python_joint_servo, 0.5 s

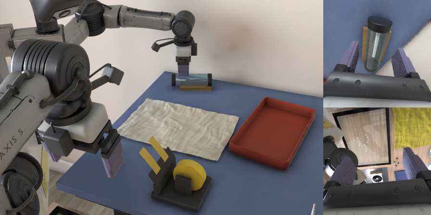R joints 22 118 32 134 150 -92 2, 203 -284 302, 12 17 -98, 80 -60 0, 94. L joints 116 54 -118 85 100 -86 9, 573 420 85, 4 10 -99, 31 94 10, 68. Torso joints 122. Base. Camera 226 -755 669, 18 83 -53, 97 -23 -3
right.servo_j([0.389, 2.059, 0.566, 2.339, 2.613, -1.611, 0.032])
right.gripper.move(0.094)
left.servo_j([2.031, 0.944, -2.056, 1.485, 1.739, -1.506, 0.155])
left.gripper.move(0.068)
torso.move(0.122)
base.move(0.000, 0.000, 0.000)

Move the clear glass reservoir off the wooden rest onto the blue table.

right.servo_j([0.389, 2.062, 0.568, 2.336, 2.616, -1.612, 0.031])
left.servo_j([1.915, 0.869, -2.069, 1.372, 1.730, -1.404, 0.133])
torso.move(0.120)
